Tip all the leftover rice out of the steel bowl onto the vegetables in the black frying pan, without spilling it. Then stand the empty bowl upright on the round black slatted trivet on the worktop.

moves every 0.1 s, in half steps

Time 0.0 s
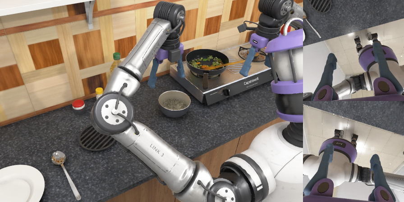C538 R590615439500600500587500549100e653597471 L515619429500600500587500549100e479601368

hold
R494508506502500501500e503498499
R484522516506498502495e510494495
R473540529509498503500e513490492
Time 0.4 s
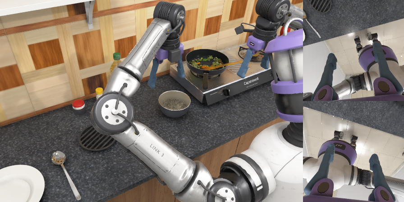C538 R588617440499600502587500549095e654596470 L515619429500600500587500549100e479601368

R461558539513498507495e515484486
R451568549516496508500e506492494
R447572555518496508496e489508507
R442576556518496508500e477520517
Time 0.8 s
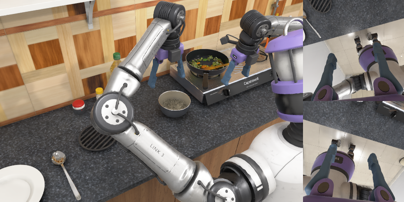C538 R577633452494599515586498551086e655595470 L515619429500600500587500549100e479600368

R442576558518496508495e473524518
R442574558520496509500
R440572555520496509496
R438572555520494509500
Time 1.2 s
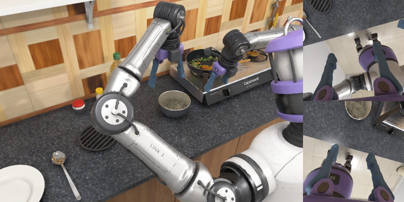C538 R564649464488595528584495554077e648601474 L515619429500600500587500549100e479600368

R438572557522494510495
R438572557522496510500
R438570557522496510495
R436568556522496510500e458528506
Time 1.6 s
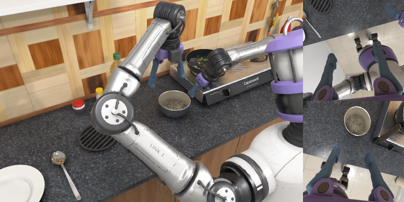C538 R552663475482590541583492555067e639608476 L515619429500600500587500549100e479600368

R436568556521496512495e454530503
R434568555521494512500e453534502
R434568555522494510495
R432566555522496510500
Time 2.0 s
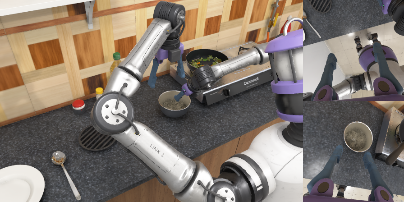C538 R536680489473579555581488557057e628615477 L515619429500600500587500549100e479601368

R432566555522496510495
R433566553522494510500
R436562550521494512500
R446550540518496510500
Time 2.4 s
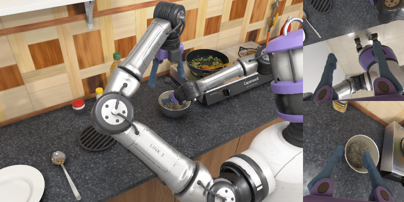C538 R522694500466568565580484558052e616626475 L515619429500600500587500549100e479601368

R461536527514496507500
R476520515509498505500
R490508505503500503497
hold
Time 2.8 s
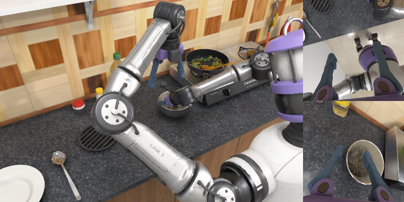C538 R518697503464564568580483558052e611631474 L515619429500600500587500549100e479601368

hold
hold
hold
R499520502
R499540502500500500494
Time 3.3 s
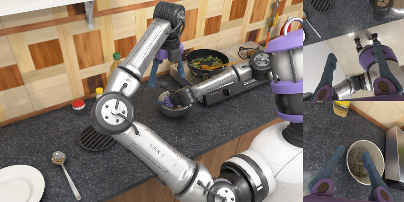C538 R518699503464564568580484558049e611632474 L515619429500600500587500549100e479601368

R497556501
R497562503500500500497
R499556504
R499542502
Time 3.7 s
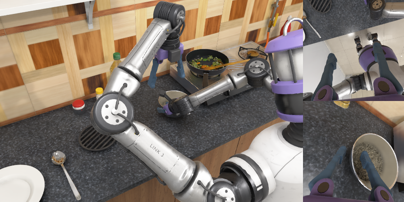C538 R517712504464564568580484558040e608640474 L515619429500600500587500549100e479601368

R499524502
hold
hold
R501500498500500500460
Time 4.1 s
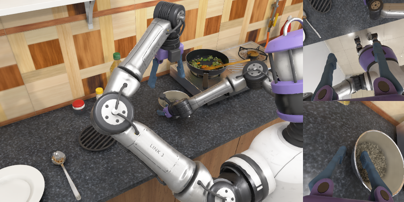C538 R517715504464564568580484558040e608642473 L515619429500600500587500549100e479601368

hold
R500500500
hold
hold
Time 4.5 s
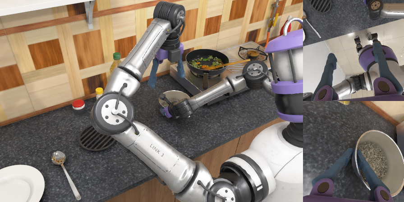C538 R517715504464564568580483558003e608642473 L515619429500600500587500549100e479601368

hold
hold
hold
R500480500
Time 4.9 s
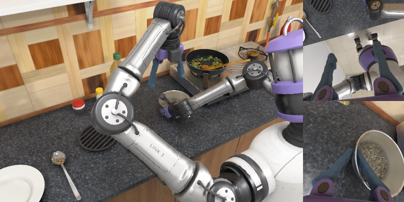C538 R517715504464564568580484558003e608642473 L515619429500600500587500549100e479601368

R501456503
R504426508502502501500
R509404512503504499500
R514392520501506498500
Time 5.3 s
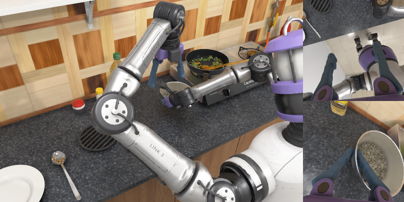C538 R518701505464564568581485557003e611634474 L515619429500600500587500549100e479601368

R517392525500508500500
R517394529499510502500
R518396532501510503500
R522400546500512506500
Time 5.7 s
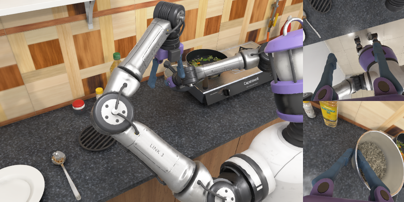C538 R522675513468564570586487550003e617622475 L515619429500600500587500549100e479601368

R522408559499514510500
R523422574497516516500
R523434584495516521500
R525446593495518526500
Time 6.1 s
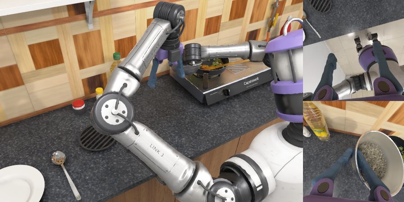C538 R527659530468563571592503539003e623619476 L515619429500600500587500549100e479601368

R525458598495518526500
R524466602495518528500
R523470603496518530500
R524474602495518532500
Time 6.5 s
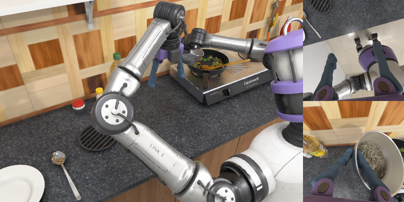C538 R532652553463559572593526526003e625623479 L515619429500600500587500549100e479601368

R526476596495518532500
R527476586495516532500
R525478572495514532500
R527480550495510532500
